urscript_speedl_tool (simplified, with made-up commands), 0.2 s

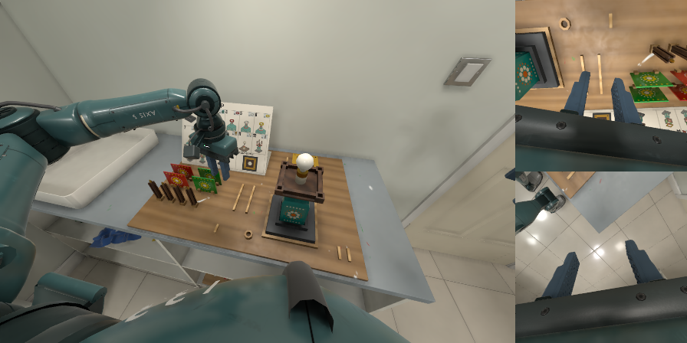R 425 204 184, -1 100 0, 64 0 77, 63. L -106 336 354, 1 100 0, -87 1 48, 30. Base. Head 12 43. Camera 568, 0 68 73, 100 0 0

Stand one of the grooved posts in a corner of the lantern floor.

right: speedl(in_tool([0.000, 0.000, 0.000, 0.00, 0.00, 0.00]), a=5)
right: rq_move(110)
left: speedl(in_tool([0.031, 0.193, 0.106, -0.03, 0.02, -0.37]), a=5)
left: rq_move(185)
set_base([0.000, 0.000, 0.00])
set_head([0.00, 0.00])
